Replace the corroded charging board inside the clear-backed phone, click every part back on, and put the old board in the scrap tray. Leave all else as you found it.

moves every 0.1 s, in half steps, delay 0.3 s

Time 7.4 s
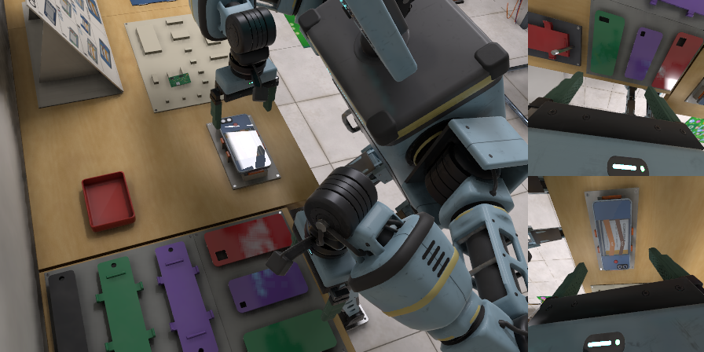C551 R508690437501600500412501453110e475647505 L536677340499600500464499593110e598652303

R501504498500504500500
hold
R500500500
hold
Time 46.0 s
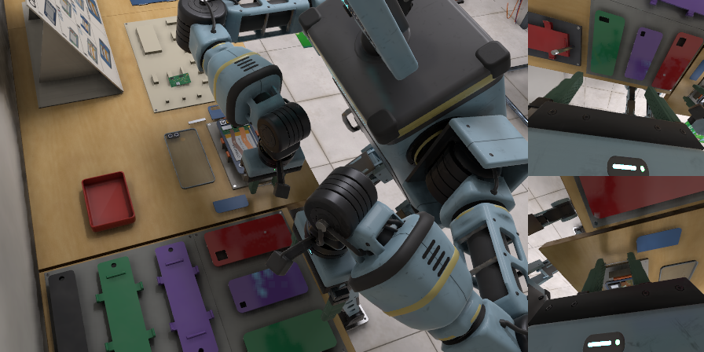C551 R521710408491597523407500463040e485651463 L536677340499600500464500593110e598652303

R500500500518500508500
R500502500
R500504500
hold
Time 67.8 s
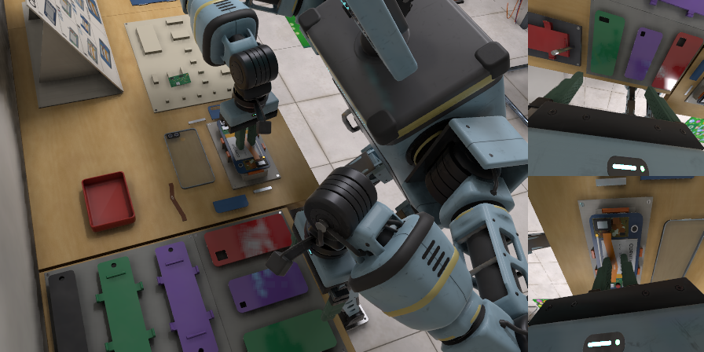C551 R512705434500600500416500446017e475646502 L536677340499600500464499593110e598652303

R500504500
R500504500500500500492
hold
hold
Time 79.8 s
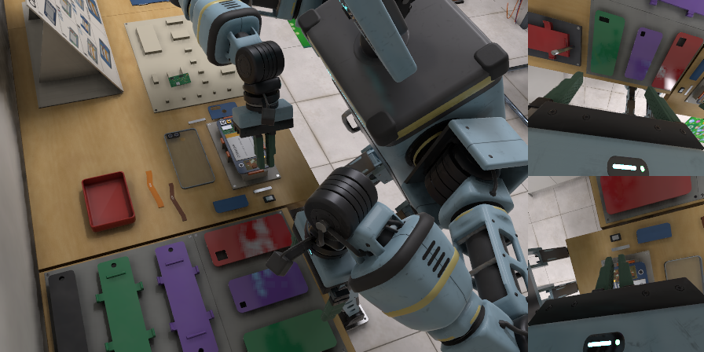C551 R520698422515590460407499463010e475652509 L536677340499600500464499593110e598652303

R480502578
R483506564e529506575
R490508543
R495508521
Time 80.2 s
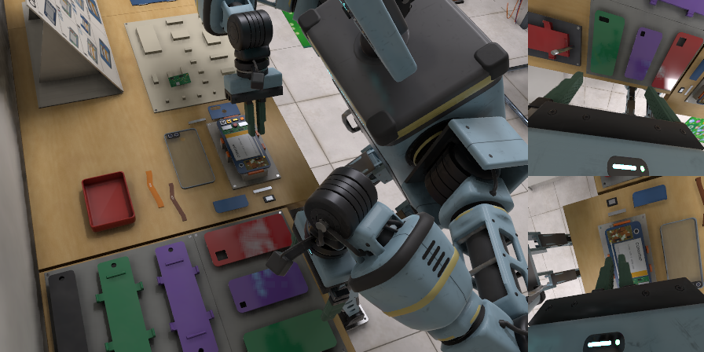C551 R516697439515590460407499463010e479655532 L536677340499600500464499593110e598652303

R497508508
hold
R500502500
hold
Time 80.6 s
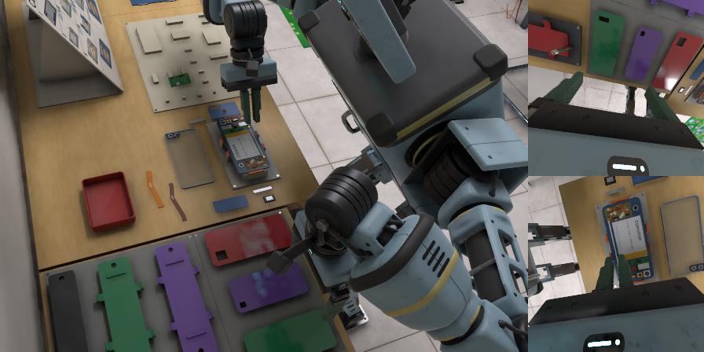C551 R514699445515590460407500463010e483656540 L536677340499600500464499593110e598653303

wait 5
R500514500501498498500
R500526500
R498526499
R500518500
R500512500
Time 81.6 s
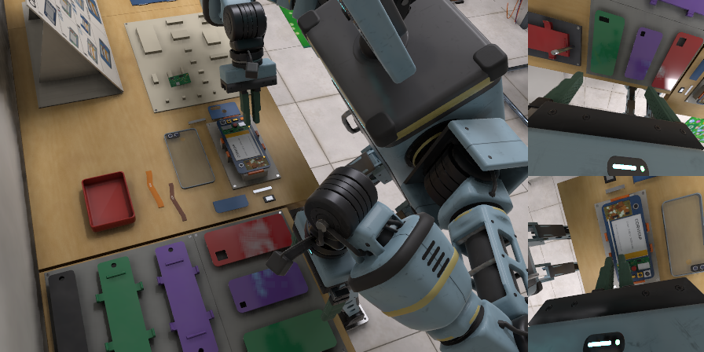C551 R514701445516591461407501462010e482658540 L536677340499600500464499593110e597653303

R500508500
hold
hold
R500502500502500501490
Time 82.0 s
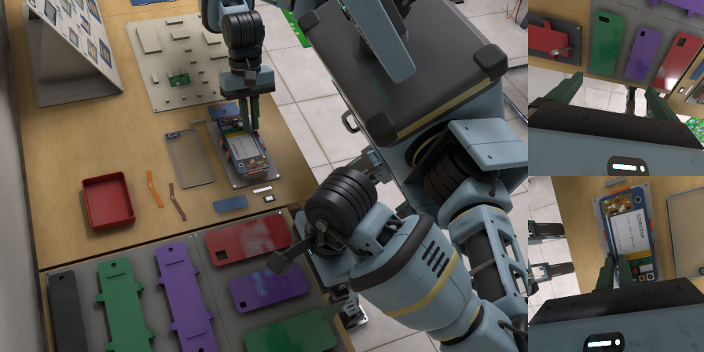C551 R514705445517590461407501462010e482660540 L536677340499600500464499593110e597653303

hold
hold
hold
hold
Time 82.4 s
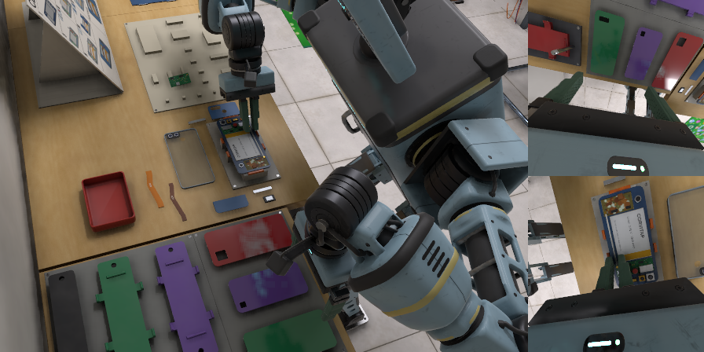C551 R514705445516591461407501462001e482659540 L536677340499600500464499593110e597653303

R502502501
R504500501
hold
hold
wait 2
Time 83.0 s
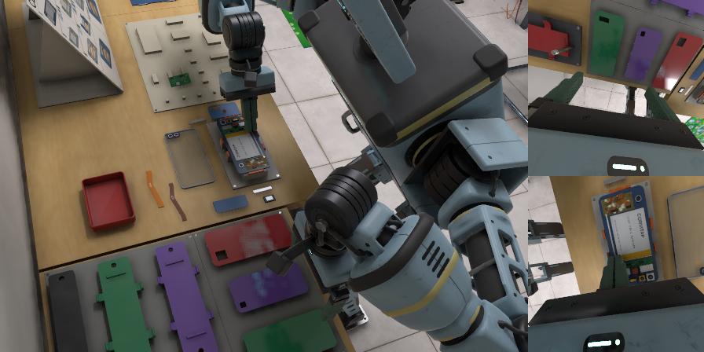C551 R514705445516591461407501462001e482659540 L536677340499600500464499593110e597653303

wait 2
R503502499515498505500
R503504499530498512500
R503504499535500514500e472458414 Le500498500
R503502499533500513500
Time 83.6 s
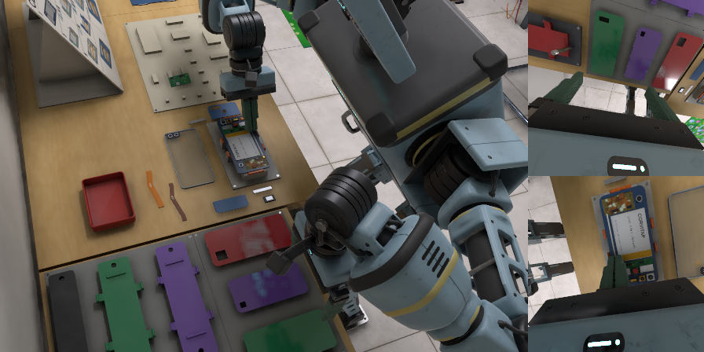C551 R514705445514594468408500462001e481658537 L536677340499600500464500593110e597653303

R502500501521500507500
R502496501508500503500
R498490499
R491484497
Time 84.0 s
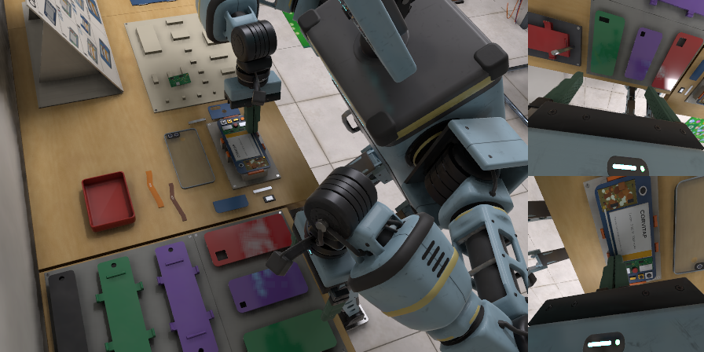C551 R515705445506599487407501462000e477651521 L536677340499600500464499593110e598652303

R491488497
hold
hold
R502500501489500496514
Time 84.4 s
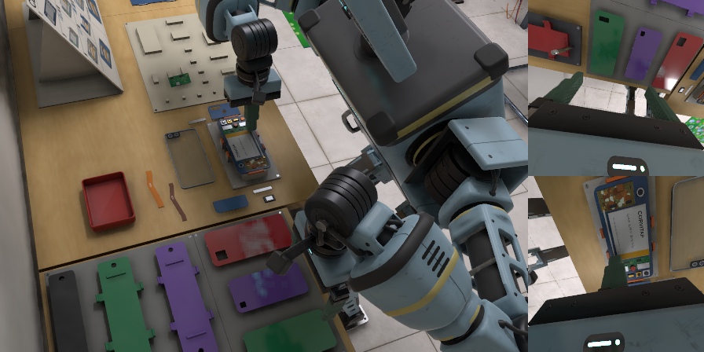C551 R513703444506599487407500462000e477650521 L536677340499600500464499593110e598652303

R502498501475500492510
R501498503470500488500
R503500503472500488500
R504500501478500490500
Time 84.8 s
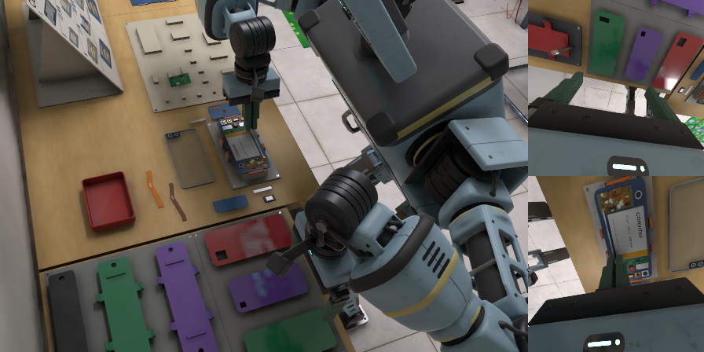C551 R513703444509597478407500462010e478652527 L536677340499600500464499593110e598652303

R500498500483500494500
R500500500
hold
hold
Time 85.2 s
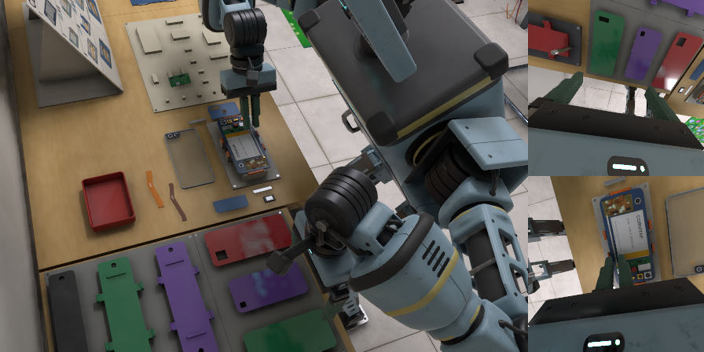C551 R514702445515591462407500462010e482658539 L536677340499600500464499593110e598652303

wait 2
R502506501501502498500
R503510499499502496500
R503510499
R500506500
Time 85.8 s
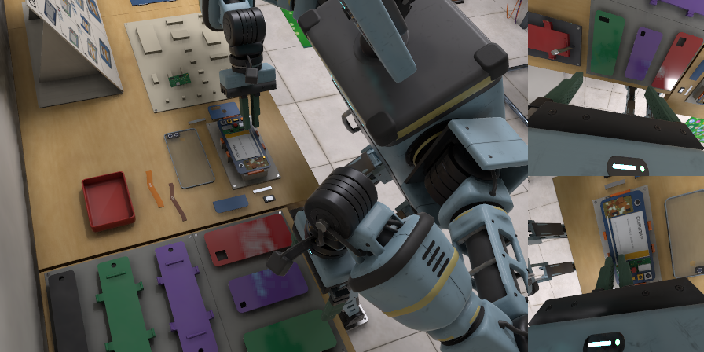C551 R514703445516591461407500463010e482659539 L536677340499600500464499593110e598652303

R500504500
R500504500
R500504500
hold
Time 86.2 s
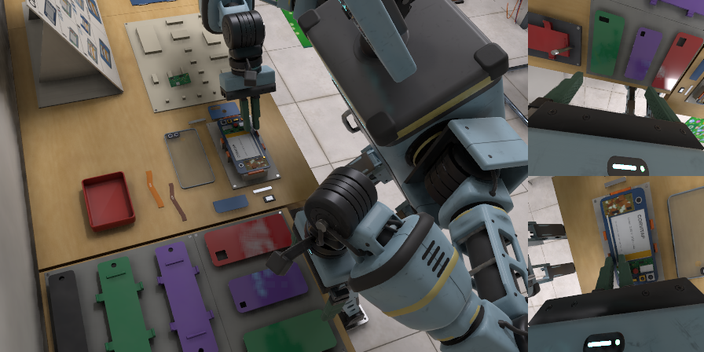C551 R514704444517590461407501463010e482660540 L536677340499600500464499593110e598652303

R500502500500500500497
hold
R500502500502500501497
hold
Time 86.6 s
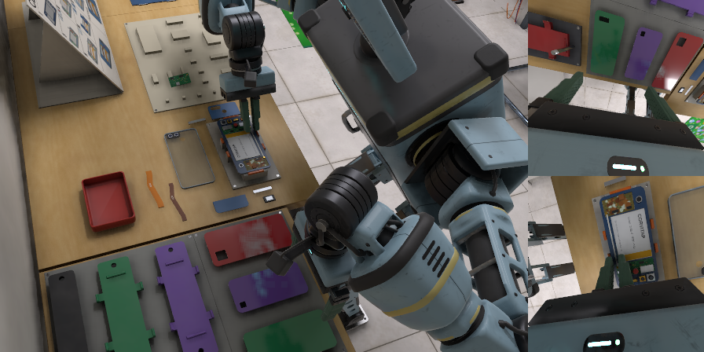C551 R514705444517590460407501463004e482660540 L536677340499600500464499593110e598652303

R502500501501500498500
R506500502501500496500
R509500503502500494500
R511500504502500494504
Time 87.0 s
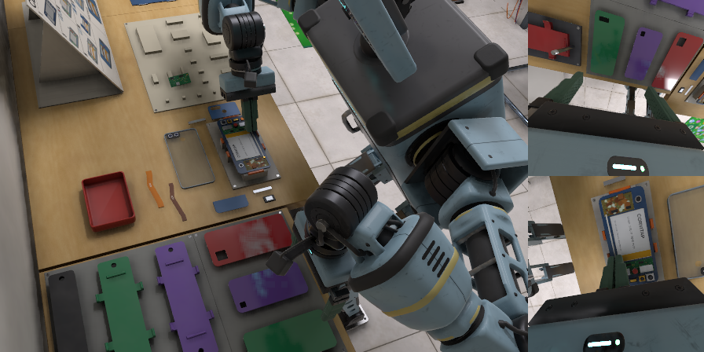C551 R514705444517591461407501463001e482660539 L536677340499600500464499593110e598652303

hold
hold
R500500500
hold
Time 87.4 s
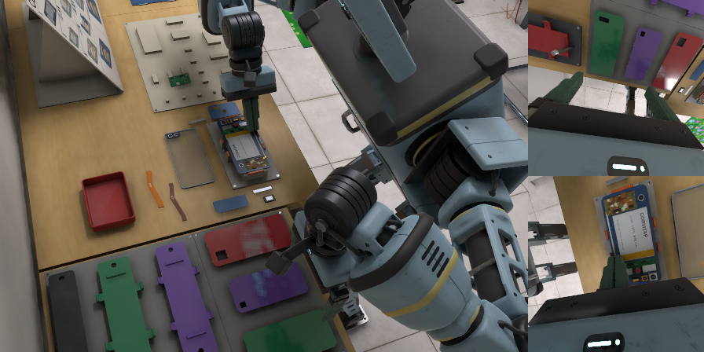C551 R516705445519590462407505463001e482661539 L536677340499600500464499593110e598652303

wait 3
R501502498515500505500e484478465
R501502498530498510500
R501502496535498514500
R501502498533498513500
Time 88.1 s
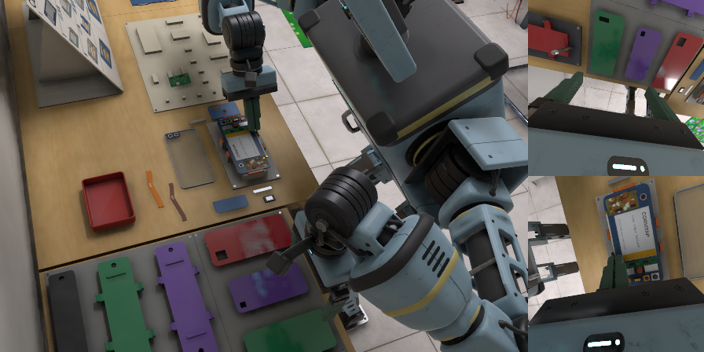C551 R516705445519591463407505464001e481659537 L536677340499600500464499593110e598652303

R502498501520498509500
R499494502508500503500
R496490501
R489484496
